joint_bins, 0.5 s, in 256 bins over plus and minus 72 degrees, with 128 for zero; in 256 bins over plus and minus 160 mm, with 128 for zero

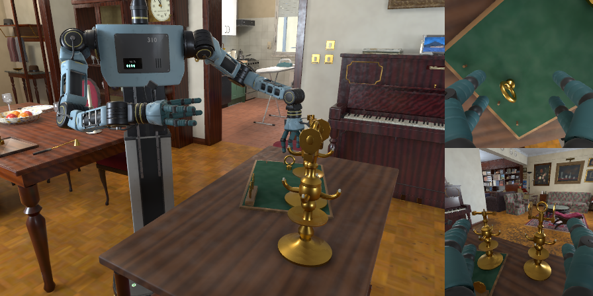R joints 25 8 -34 89 96 -38 20, 529 116 379, 32 95 6, 95 -32 0, 112, tips 19 -66 131, 19 66 131, -19 66 131, -19 -66 131. L joints -47 45 43 95 60 -74 90, 232 604 128, 11 4 -99, 43 -90 1, 79, tips 19 48 131, 19 -47 131, -19 -48 131, -19 48 131. Torso joints 823. Base. Camera 1403 -46 570, -91 25 -32, 27 96 0

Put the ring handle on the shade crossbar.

128 128 128 128 128 128 128 255 128 128 128 128 128 128 128 128 128 128 128 128 136 132 116 112 129 130 130 182 128 128 128 128 128 128 128 128 128 128 128 128 128 128 128 128
